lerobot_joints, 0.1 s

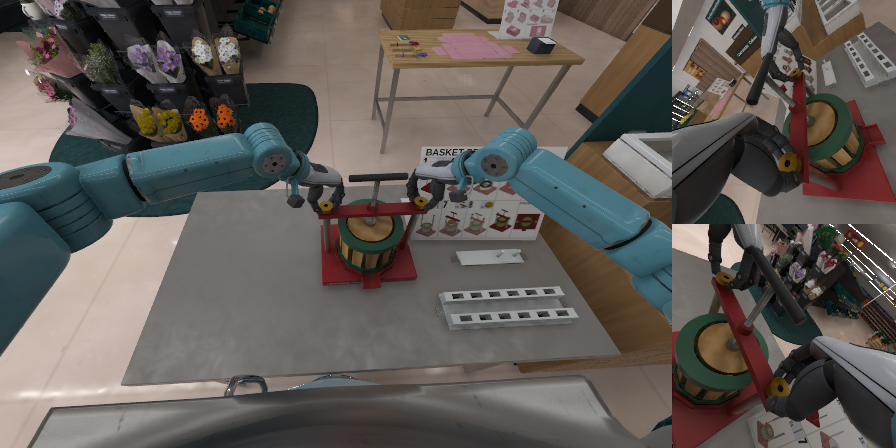R joints 48 50 -48 103 57 -64 13, 512 -235 246, -1 0 -100, 88 48 -1, 26, tips 15 26 124, 24 66 125, 6 67 125. L joints 78 23 -88 87 70 -49 10, 509 0 245, 0 1 -100, -54 84 1, 25, tips 16 -27 124, 24 -66 125, 6 -68 125. Torso joints 407. Base. Head -3 53. Camera 112 -4 695, 60 -3 -80, -5 -100 0
{"right_j1.pos": 48.2, "right_j2.pos": 49.9, "right_j3.pos": -48.5, "right_j4.pos": 102.6, "right_j5.pos": 56.8, "right_j6.pos": -63.5, "right_j7.pos": 12.6, "right_grip.pos": 27, "right_thumb_x.pos": 15.0, "right_thumb_y.pos": 25.5, "right_thumb_z.pos": 124.2, "right_index_x.pos": 23.9, "right_index_y.pos": 65.8, "right_index_z.pos": 125.1, "right_middle_x.pos": 5.8, "right_middle_y.pos": 67.3, "right_middle_z.pos": 125.1, "left_j1.pos": 78.0, "left_j2.pos": 22.8, "left_j3.pos": -88.0, "left_j4.pos": 86.9, "left_j5.pos": 69.6, "left_j6.pos": -49.3, "left_j7.pos": 9.8, "left_grip.pos": 26, "left_thumb_x.pos": 15.7, "left_thumb_y.pos": -26.7, "left_thumb_z.pos": 124.1, "left_index_x.pos": 24.3, "left_index_y.pos": -66.2, "left_index_z.pos": 125.2, "left_middle_x.pos": 6.0, "left_middle_y.pos": -67.8, "left_middle_z.pos": 124.6, "t1.pos": 406.9, "forward.pos": 0.0, "left.pos": 0.0, "turn_left.pos": 0.0, "pan.pos": -2.9, "tilt.pos": 52.9}

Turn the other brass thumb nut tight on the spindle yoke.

{"right_j1.pos": 46.2, "right_j2.pos": 46.8, "right_j3.pos": -48.0, "right_j4.pos": 107.7, "right_j5.pos": 39.7, "right_j6.pos": -73.0, "right_j7.pos": 39.4, "right_grip.pos": 11, "right_thumb_x.pos": 16.7, "right_thumb_y.pos": 31.5, "right_thumb_z.pos": 123.3, "right_index_x.pos": 23.0, "right_index_y.pos": 65.7, "right_index_z.pos": 125.2, "right_middle_x.pos": 5.7, "right_middle_y.pos": 64.4, "right_middle_z.pos": 124.5, "left_j1.pos": 77.0, "left_j2.pos": 20.1, "left_j3.pos": -84.3, "left_j4.pos": 75.6, "left_j5.pos": 91.7, "left_j6.pos": -52.6, "left_j7.pos": -29.1, "left_grip.pos": 11, "left_thumb_x.pos": 14.5, "left_thumb_y.pos": -35.1, "left_thumb_z.pos": 122.1, "left_index_x.pos": 23.6, "left_index_y.pos": -61.4, "left_index_z.pos": 124.2, "left_middle_x.pos": 6.0, "left_middle_y.pos": -63.6, "left_middle_z.pos": 123.6, "t1.pos": 406.8, "forward.pos": 0.0, "left.pos": -0.3, "turn_left.pos": 0.0, "pan.pos": -2.9, "tilt.pos": 52.9}
